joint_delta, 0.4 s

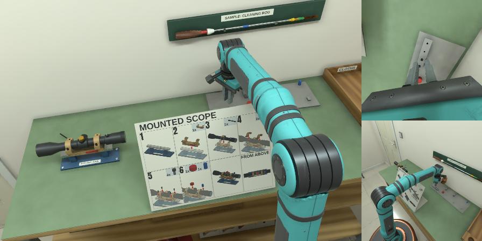R joints -1 8 94 0 78 62, 734 11 931, 0 0 -100, 87 49 0, 17. Base. Camera -147 281 1757, 70 -6 -72, -15 -99 -7

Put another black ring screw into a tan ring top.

R509505509496485505500 B500500500
